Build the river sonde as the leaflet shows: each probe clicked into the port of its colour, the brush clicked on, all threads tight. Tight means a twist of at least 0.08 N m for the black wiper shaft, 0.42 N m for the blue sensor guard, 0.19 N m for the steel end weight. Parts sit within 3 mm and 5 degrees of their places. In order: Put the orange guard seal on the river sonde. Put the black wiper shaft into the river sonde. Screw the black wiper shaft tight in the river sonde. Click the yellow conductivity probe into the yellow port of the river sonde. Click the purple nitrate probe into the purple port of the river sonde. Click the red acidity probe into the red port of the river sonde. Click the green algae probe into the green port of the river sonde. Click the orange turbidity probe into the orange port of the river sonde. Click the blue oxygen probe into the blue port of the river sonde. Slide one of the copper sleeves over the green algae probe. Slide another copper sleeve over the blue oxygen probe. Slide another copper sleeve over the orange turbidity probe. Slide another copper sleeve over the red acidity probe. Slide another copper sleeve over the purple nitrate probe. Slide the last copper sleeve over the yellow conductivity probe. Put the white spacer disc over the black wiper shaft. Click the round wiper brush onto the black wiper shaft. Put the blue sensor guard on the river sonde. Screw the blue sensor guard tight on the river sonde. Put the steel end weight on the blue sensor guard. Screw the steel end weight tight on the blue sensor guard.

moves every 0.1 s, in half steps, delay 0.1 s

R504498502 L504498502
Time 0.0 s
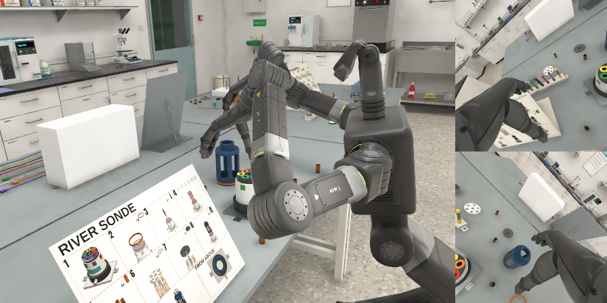C520 R514584575500600500406500534096t515488623i521606624m504606625r487607622l472604602e570580623 L503585472500600500594500466096t515512623i521394624m504394625r487393622l472396602e527590407

Lm500502500
Li498500500m500519499r500511501l500502501
Li496500500m500544485r500542494l502524507
Li495500500m501555462r502563467l506554496
Lm502541456r503551448l507561468
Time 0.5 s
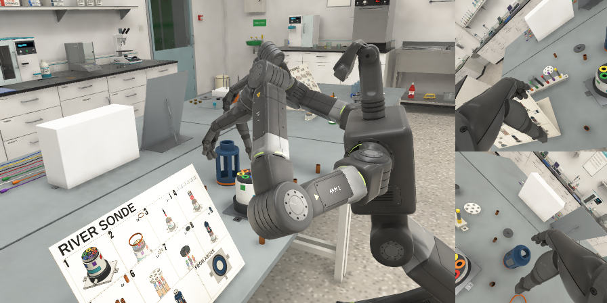C520 R514584575500600500406500534096t515488623i521606624m504606625r487607622l472604602e570580623 L503585472500600500594500466086t515512623i518395624m504428617r487423620l473411608e527590407

Li498500500m502518469l505539455
Lm501504487l501511465
R502498501 Lm500501494l500499484
Lm500500495r500499495l500499494
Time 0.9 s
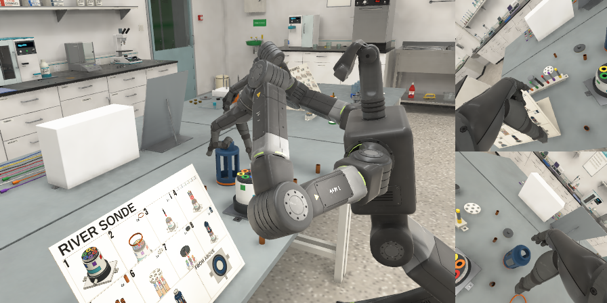C520 R514584575500600500406500534096t515488623i521606624m504606625r487607622l472604602e570580623 L503585472500600500594500466072t515512623i516395624m506456578r490460571l478462564e527590407

R504490500e507488503 L504490502l501500497
R506474501e520462504 L504474500e504480500
R508456501501500503500e531436504 L507456499501500503500r500500499e508464501
R508442501e532426501 L509444499e507456505
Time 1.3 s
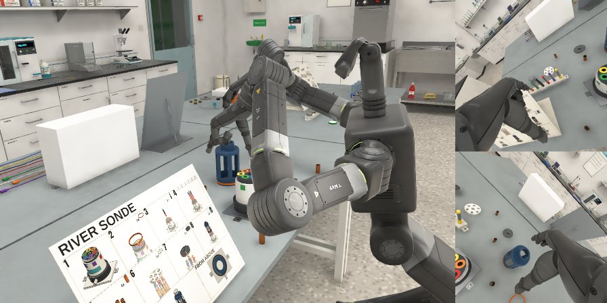C520 R514581574500600500406500534096t515488623i521606624m504606625r487607622l472604602e571576623 L503582472500600500594500466072t515512623i515394624m506456574r490460566l479461560e527589407

R504444500e526432496 L506444501e502456510
R500450500e521438496 L501450503e503458508
R499462502e519448497 L498460504e504464506
R498462504e518452499 L498462504e505464504
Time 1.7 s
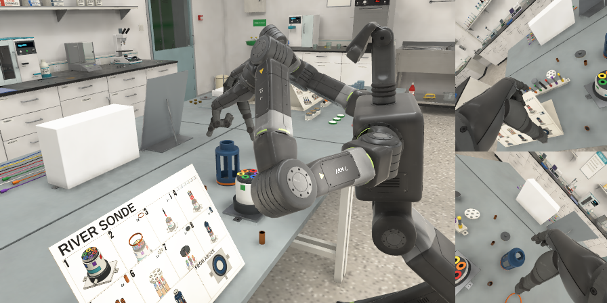C520 R515570574500600501406499534096t515488623i521606624m504606625r487607622l472604602e577561622 L504571472499600501594501466072t515512623i515394624m506456574r490460566l479461560e529579408

R501464503e516454498 L499464502498500499500e506466502
R501472503498500499500e515458500 L502472501e510470498
R501488503e512472503 L501486503e509482495
hold
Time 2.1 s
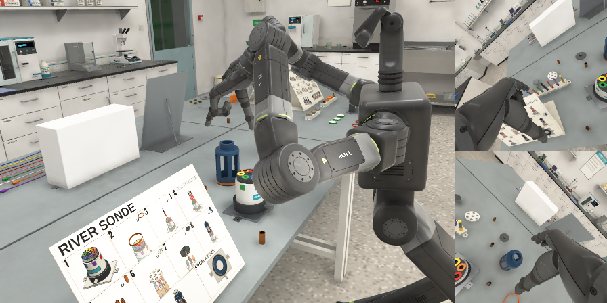C520 R514563574500600500406500534096t515488623i521606624m504606625r487607622l472604602e580552622 L504565472500600500594500466072t515512623i515394624m506456574r490460566l479461560e530572409

hold
hold
R502494501
hold
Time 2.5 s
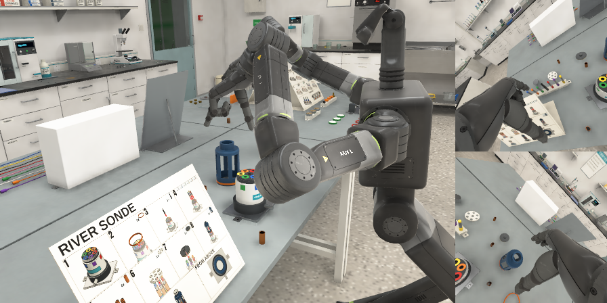C520 R514564575500600500406501534096t515488623i521606624m504606625r487607622l472604602e581551622 L503566473500600500594500466072t515512623i515394624m506456574r490460566l479461560e530572408

L504496500 B497492502
B492479507
B487464512
B484454515
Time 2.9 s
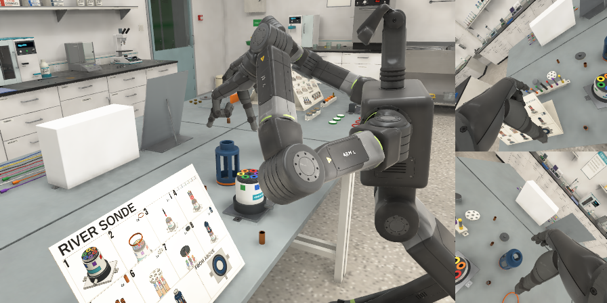C520 R517564578501600500405501532096t515488623i521606624m504606625r487607622l472604602e585551628 L508566475500600501595500468072t515512623i515394624m506456574r490460566l479461560e537571413

B482450516
B483454515
B487464512
B493479507
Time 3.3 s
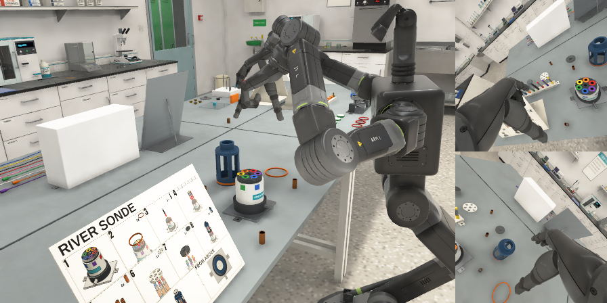C520 R528564591500600499404500529096t515488623i521606624m504606625r487607622l472604602e591551640 L524565488499600499596500471072t515512623i515394624m506456574r490460566l479461560e551571423

hold
hold
hold
hold
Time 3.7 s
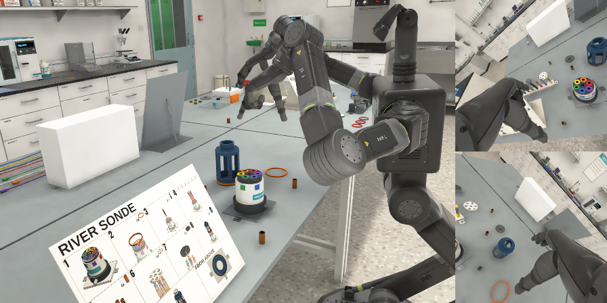C520 R528564590500600500404500528096t515488623i521606624m504606625r487607622l472604602e592550643 L524566488500600500596500472072t515512623i515394624m506456574r490460566l479461560e556572426

hold
hold
hold
hold
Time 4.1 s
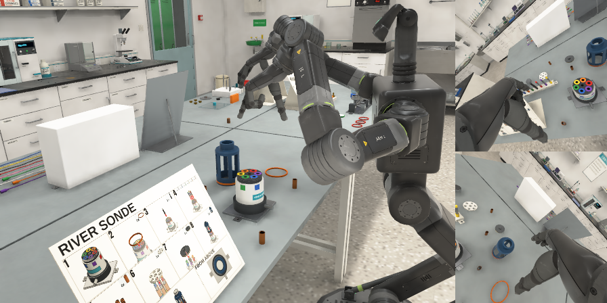C520 R529564592500600500404500528096t515488623i521606624m504606625r487607622l472604602e593551643 L525565489500600500596500472072t515512623i515394624m506456574r490460566l479461560e556571426

hold
hold
R512498514e515490511 L506504511500502500500
R522498529e533486525 L510510524500506500500e499498502
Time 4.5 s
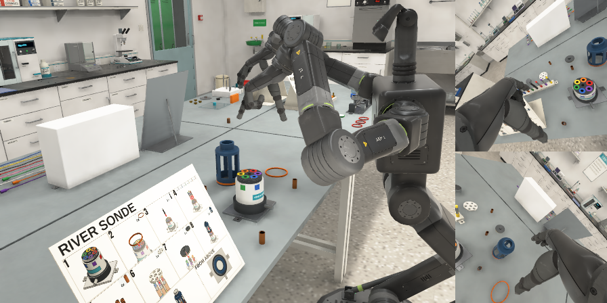C520 R528564591500600500404500528096t515488623i521606624m504606625r487607622l472604602e593551643 L525566488500600500596500472072t515512623i515394624m506456574r490460566l479461560e556572426

R538496553e548496540 L512522542500510500500e503490499
R551496569e559510551 L516534559499512502500e499488502
R560496584 L519546578500518500500e495486507
R565496593 L522556592500522500500e481494524
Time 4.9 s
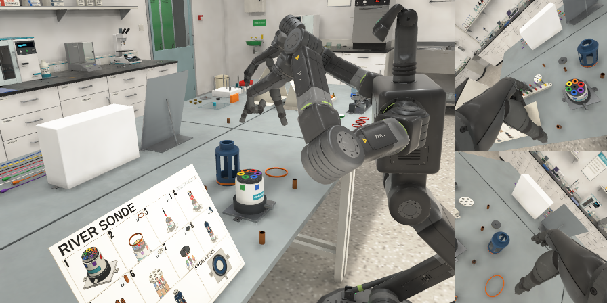C520 R536564602500600500404500528096t515488623i521606624m504606625r487607622l472604602e602550651 L527572498499600500594500465072t515512623i515394624m506456574r490460566l479461560e556570426

R569496599 L523560599500522500500
R568496596 L523562599502522501500
R566496595 L524562597502522501500
R567496594 L522562596502522501500
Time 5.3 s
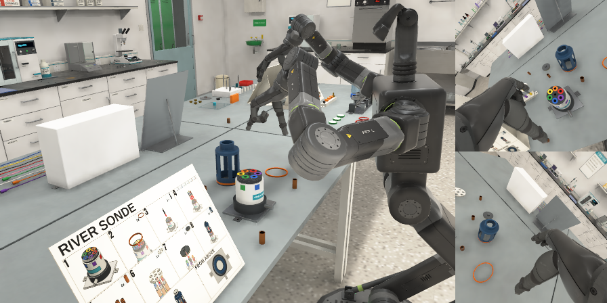C520 R550563622500600500404500528096t515488623i521606624m504606625r487607622l472604602e620555662 L531585518500600500587500450072t515512623i515394624m506456574r490460566l479461560e550571434

R567496594 L522562596500524500500
R567496594 L522562596500524500500
R567496594 L523560594502522501500
R566496591 L523560594502522501500
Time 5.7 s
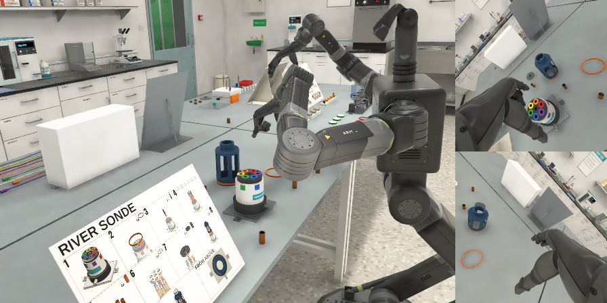C520 R563563642500600499404500528096t515488623i521606624m504606625r487607622l472604602e638561668 L535598539500600499577500436072t515512623i515394624m506456574r490460566l479461560e542578449

R565496588 L523562594502522501500e479532574
R557496581 L521562594500522500500e484530574
R542496559 L519562593500522500500
R528494536 L521560594502524501500
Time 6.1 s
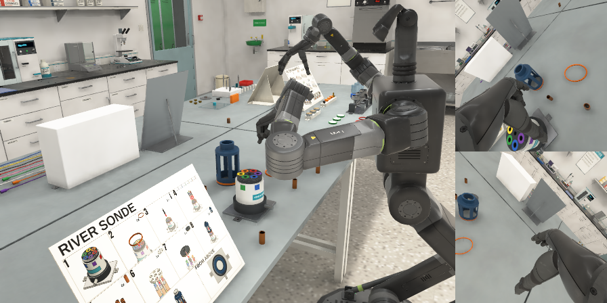C520 R576563660500600499404500528096t515488623i521606624m504606625r487607622l472604602e654566669 L540611559500600499566499425072t515512623i515394624m506456574r490460566l479461560e537585465

R516498518 L519560593503522499500
R509498510 L519560593503522499500
R505498504 L519562593502522501500
L521562594502522501500
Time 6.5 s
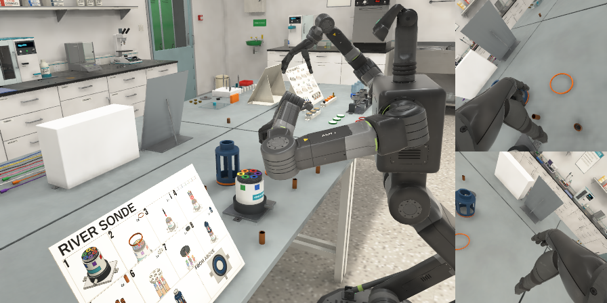C520 R579563665500600500404500528096t515488623i521606624m504606625r487607622l472604602e658567669 L544624579501600499553499415072t515512623i515394624m506456574r490460566l479461560e537592481

L521560594502522501500e515524576
L520560591502522501500e520520576
L517562583502522501500
L513564571502518501500
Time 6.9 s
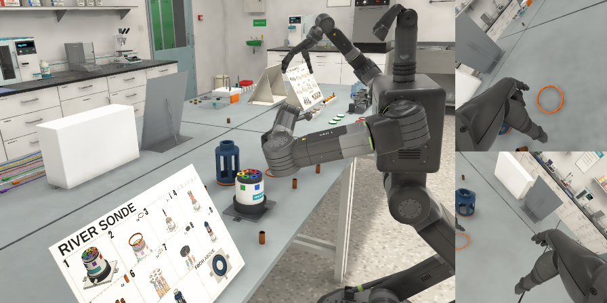C520 R579563665500600500404500528096t515488623i521606624m504606625r487607622l472604602e658567669 L549637599500600499538499408072t515512623i515394624m506456574r490460566l479461560e540598497

L508558543502510501500
L503544519
L499526502
hold
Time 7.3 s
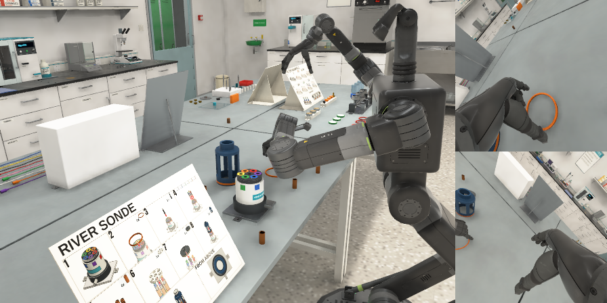C520 R579563665500600500404500528096t515488623i521606624m504606625r487607622l472604602e658567669 L550648607500600499532499405072t515512623i515394624m506456574r490460566l479461560e545603506

hold
L499498497
hold
hold
hold
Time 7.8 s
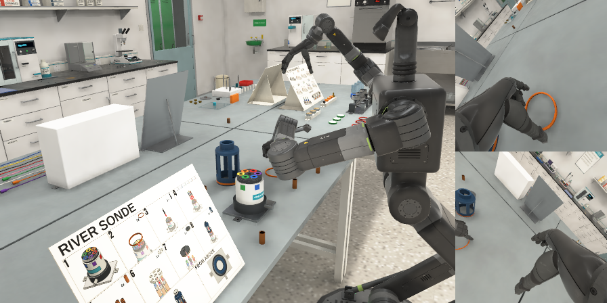C520 R579563665500600500404500528096t515488623i521606624m504606625r487607622l472604602e658567669 L550649607500600500532500405072t515512623i515394624m506456574r490460566l479461560e545604505

hold
R502496496 L502496496
R502494494 L502494496
hold
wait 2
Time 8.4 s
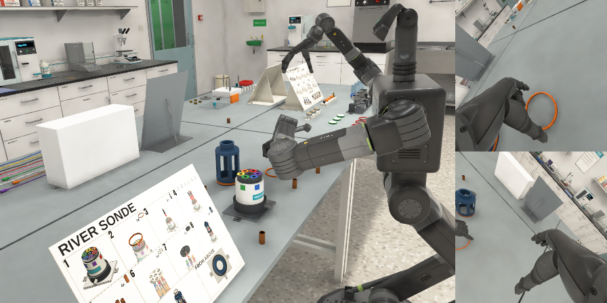C520 R579562664500600500404500528096t515488623i521606624m504606625r487607622l472604602e658567669 L550649607500600500533500405072t515512623i515394624m506456574r490460566l479461560e545604505

L501512498
L502526501
L502530501
L501524498
L502518496
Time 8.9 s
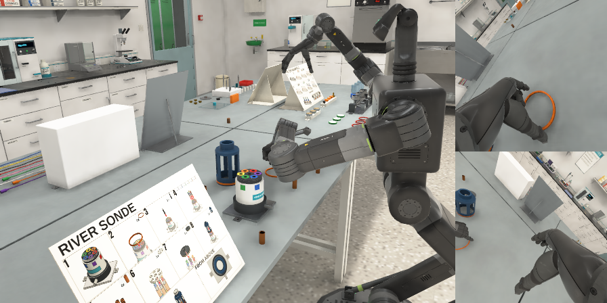C520 R579562664500600500404500528096t515488623i521606624m504606625r487607622l472604602e658567669 L550653607500600500533500405072t515512623i515394624m506456574r490460566l479461560e546606506

L501512498
L501506498
hold
hold
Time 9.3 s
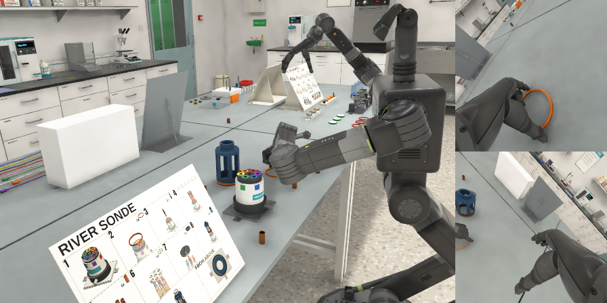C520 R579562664500600500404500528096t515488623i521606624m504606625r487607622l472604602e658567669 L550656607500600500532500405072t515512623i515394624m506456574r490460566l479461560e547608505

hold
Lt500497501i500502501
L501502498t500492502i500508502
hold
L501504498t500494502i500505502m500500499r500500499l500500499
L500506496t500490503i500508502m500500497r500500497l500500497
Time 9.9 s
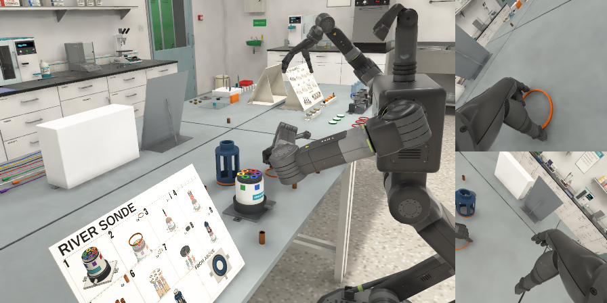C520 R579562664500600500404500528096t515488623i521606624m504606625r487607622l472604602e658567669 L550656607500600500532500405066t515509624i515400626m506456574r490460566l479461560e547608505

Ll501500497
Lm500500497r500500497
Lm500500497r500500497l501499497
Lm500500497
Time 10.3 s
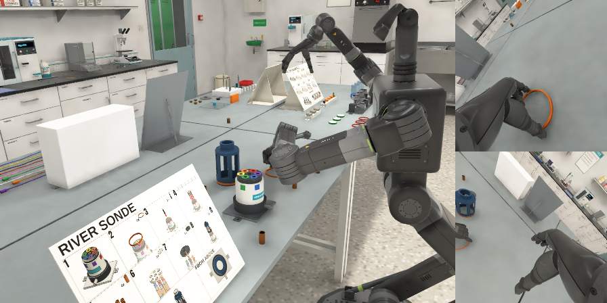C520 R579562664500600500404500528096t515488623i521606624m504606625r487607622l472604602e658567669 L550656607500600500532500405064t515507625i515401626m506456571r490460563l479461557e547608505

Lm500500497r500500497l500500498
Lm500500497r500500497l500500498
hold
Lm500500497r500499497l500499498
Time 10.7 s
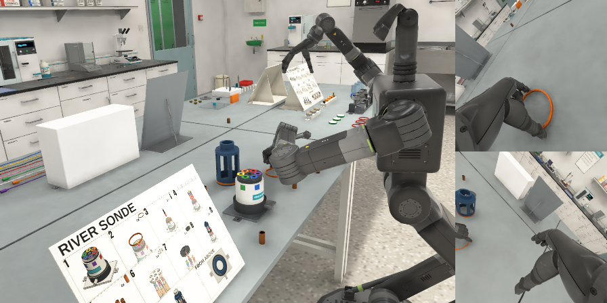C520 R579562664500600500404500528096t515488623i521606624m504606625r487607622l472604602e658567669 L550656607500600500532500405064t515507625i515401626m506456567r491460560l479461554e547608505

L501498498
L501494498
L501490498m500499498r499499499l500499499
L499482497
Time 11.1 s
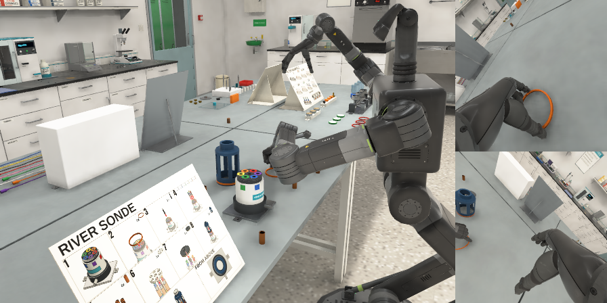C520 R579562664500600500404500528096t515488623i521606624m504606625r487607622l472604602e658567669 L550655607500600500533500405063t515506625i515401626m506456564r491459557l479460552e547608505

L499472497
L501466498r500499499l500499499
L503468499
L501478498
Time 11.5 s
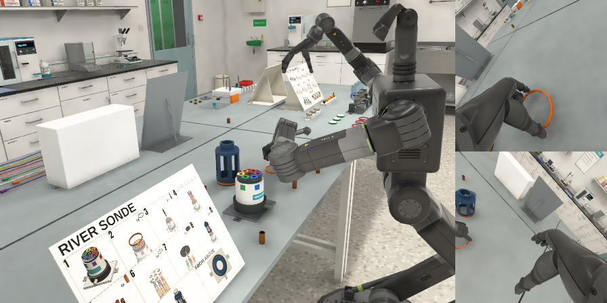C520 R579562664500600500404500528096t515488623i521606624m504606625r487607622l472604602e658567669 L550651607500600500532500405063t515506625i515401626m506455563r490458557l478459551e546606505

L501490498
hold
hold
L495490485
L487482469
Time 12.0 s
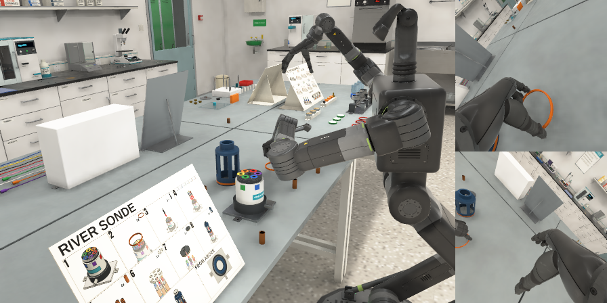C520 R579562664500600500404500528096t515488623i521606624m504606625r487607622l472604602e658567669 L550648607500600500532500405063t515506625i515401626m506455563r490458556l478458551e545605506

L476468444
L470458428
L464448415e475470422
L462446410500502500500e477466416
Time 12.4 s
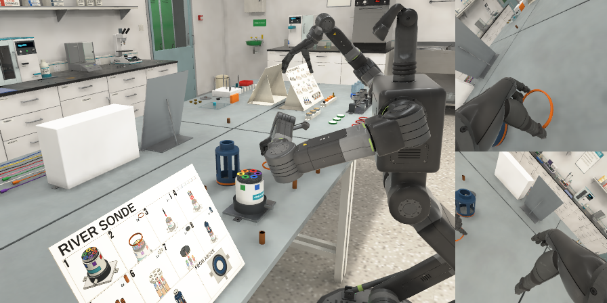C520 R579562664500600500404500528096t515488623i521606624m504606625r487607622l472604602e658567669 L546643597500600500533500405063t515506625i515401626m506455563r490458556l478458551e542603496

L459444407e483466412
L460446405
L461444407
L461444407
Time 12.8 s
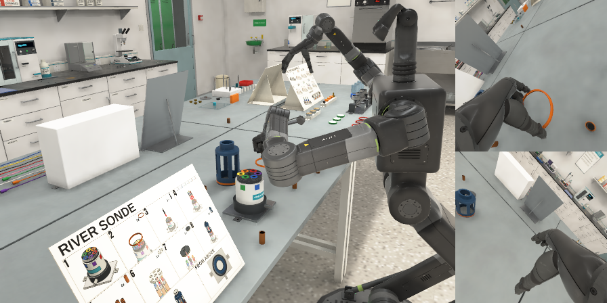C520 R579562664500600500404500528096t515488623i521606624m504606625r487607622l472604602e658567669 L538632579499600501532501405063t515506625i515401626m506455563r490458556l478458551e538596477

L460444405
L460446405
L458446404
L458448404e521468420
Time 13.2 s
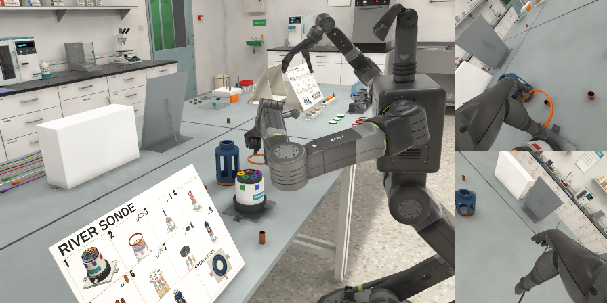C520 R579562664500600500404500528096t515488623i521606624m504606625r487607622l472604602e658567669 L529621560499600501532501405063t515506625i515401626m506455563r490458556l478458551e540590459

L463464408501500498500e526476424
L468482417
L473506430500500500500
L480524444
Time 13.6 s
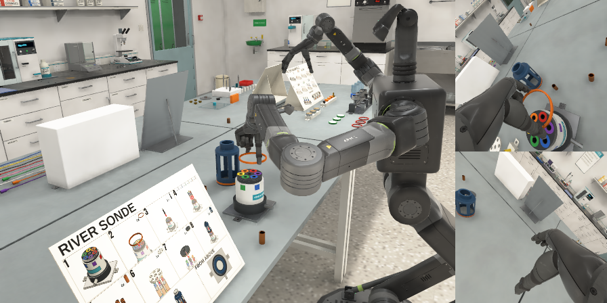C520 R579562664500600500404500528096t515488623i521606624m504606625r487607622l472604602e658567669 L521613541500600501532501405063t515506625i515401626m506455563r490458556l478458551e545586444

L490534467
L497536486
L499524497
L499510497
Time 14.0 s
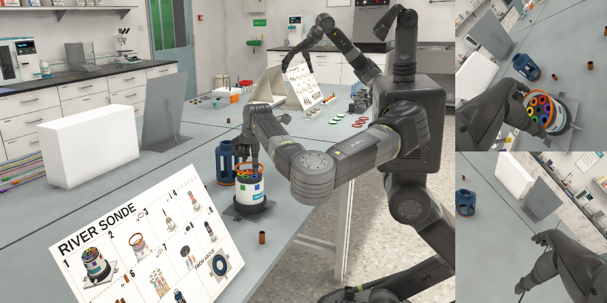C520 R579562664500600500404500528096t515488623i521606624m504606625r487607622l472604602e658567669 L519620533500600501532501405063t515506625i515401626m506455563r490458556l478458551e549588437

hold
hold
hold
L503506499
L503512499
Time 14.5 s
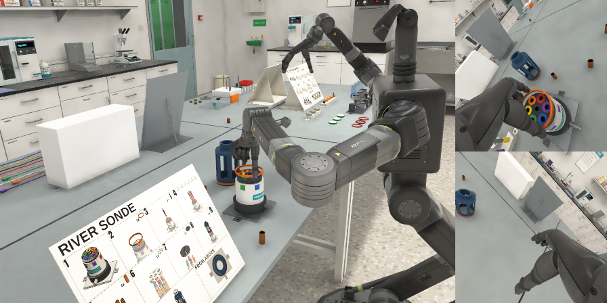C520 R579562664500600500404500528096t515488623i521606624m504606625r487607622l472604602e658567669 L519621533500600501532501405063t515506625i515401626m506455563r490458556l478458551e549589437

L501514498
L501512498
hold
hold
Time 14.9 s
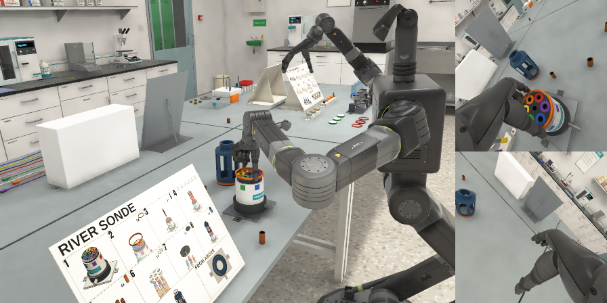C520 R579562664500600500404500528096t515488623i521606624m504606625r487607622l472604602e658567669 L519624533500600501532501405063t515506625i515401626m506455563r490458556l478458551e550590437

hold
L499506497
L499512497
L501516498
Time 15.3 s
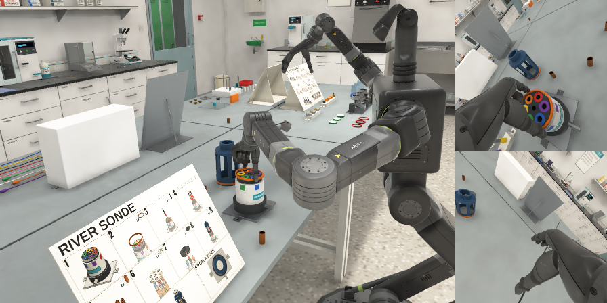C520 R579562664500600500404500528096t515488623i521606624m504606625r487607622l472604602e658567669 L519625533500600501532501405063t515506625i515401626m506455563r490458556l478458551e550591437

L501512498
L501508498
hold
hold
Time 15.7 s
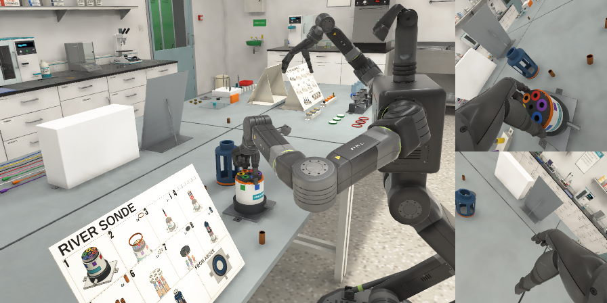C520 R579562664500600500404500528096t515488623i521606624m504606625r487607622l472604602e658567669 L519628533500600501532501405063t515506625i515401626m506455563r490458556l478458551e550592437

hold
Lt500496501i500504501
Lt500501500i500499500
hold
Lt500501500i500498500
Lt500501499i500498499
Lt500502499i500498499
Li500497499m500500502r500501502l500501501
